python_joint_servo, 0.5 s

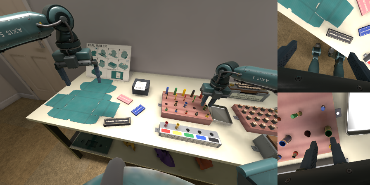R joints 103 76 -113 94 -87 80 -139, 432 -455 103, 0 0 -100, -39 -92 0, 28. L joints 108 30 -92 83 -75 99 -126, 506 139 281, 0 0 -100, 0 -100 0, 110. Torso joints 336. Base. Camera 113 -16 514, 76 -14 -64, -19 -98 0
right.servo_j([1.799, 1.319, -1.971, 1.638, -1.524, 1.389, -2.434])
right.gripper.move(0.028)
left.servo_j([1.886, 0.521, -1.603, 1.442, -1.314, 1.727, -2.204])
left.gripper.move(0.110)
torso.move(0.336)
base.move(0.000, 0.000, 0.000)

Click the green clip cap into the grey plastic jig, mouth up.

right.servo_j([1.731, 1.297, -1.981, 1.554, -1.526, 1.315, -2.495])
